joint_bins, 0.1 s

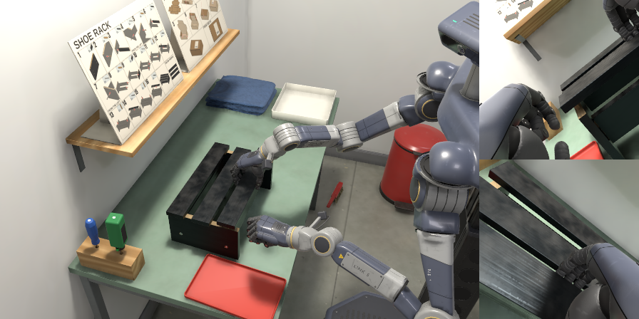R joints 0 52 -50 74 10 -84 49, 592 12 168, 0 1 -100, 100 -4 0, 53, tips 14 13 124, 20 81 125, 4 82 125, -12 82 121, -28 77 109. L joints 101 37 -115 114 5 -28 29, 502 219 159, 54 -9 -83, -82 14 -55, 7, tips 18 -31 106, 18 -63 108, 6 -44 74, -10 -40 66, -21 -39 60. Torso joints 641. Base. Camera 289 1013 1093, 25 -75 -62, -95 -32 0

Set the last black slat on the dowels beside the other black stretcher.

128 128 129 127 129 128 128 102 128 128 128 128 128 128 128 128 128 128 128 128 128 128 128 128 128 128 128 128 128 128 18 128 128 128 128 128 128 128 128 128 128 128 128 128 128 128 128 128 128 128
